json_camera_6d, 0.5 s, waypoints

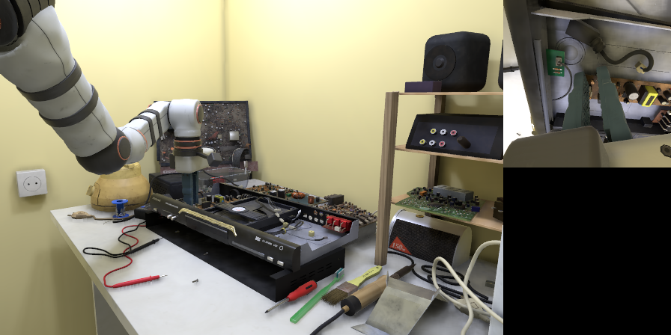R -149 81 908, 0 98 19, 37 -17 91, 13. Camera 1070, 0 -98 -19
{"arm": {"position": [-0.149, 0.081, 0.908], "rotation": [-0.927, -0.072, 0.368, 0.375, -0.175, 0.911], "gripper": 0.013}}

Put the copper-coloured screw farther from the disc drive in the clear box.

{"arm": {"position": [-0.150, 0.082, 0.910], "rotation": [-0.927, -0.072, 0.368, 0.375, -0.176, 0.910], "gripper": 0.000}}
